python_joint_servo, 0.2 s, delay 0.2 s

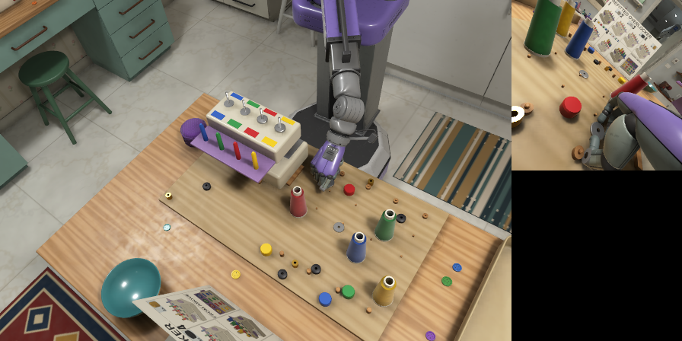R joints -33 76 71 -30 -45 48, 619 312 8, 6 0 -100, 100 1 6, 9, tips 17 27 104, 18 67 104, 6 36 87, -8 31 78, -18 33 70. Torso joints 693. Base. Camera 1222 606 1037, -42 -40 -81, -57 82 -11
arm.servo_j([-0.584, 1.332, 0.071, -0.519, -0.785, 0.843])
arm.gripper.move(0.009)
arm.move_thumb(0.017, 0.027, 0.104)
arm.move_index(0.018, 0.067, 0.104)
arm.move_middle(0.006, 0.036, 0.087)
arm.move_ring(-0.008, 0.031, 0.078)
arm.move_little(-0.018, 0.033, 0.070)
torso.move(0.693)
base.move(0.000, 0.000, 0.000)

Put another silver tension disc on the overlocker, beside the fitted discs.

arm.servo_j([-0.583, 1.330, 0.071, -0.524, -0.781, 0.847])
arm.gripper.move(0.000)
arm.move_thumb(0.017, 0.032, 0.103)
arm.move_index(0.018, 0.063, 0.103)
arm.move_middle(0.006, 0.034, 0.083)
arm.move_ring(-0.008, 0.030, 0.074)
arm.move_little(-0.017, 0.032, 0.067)
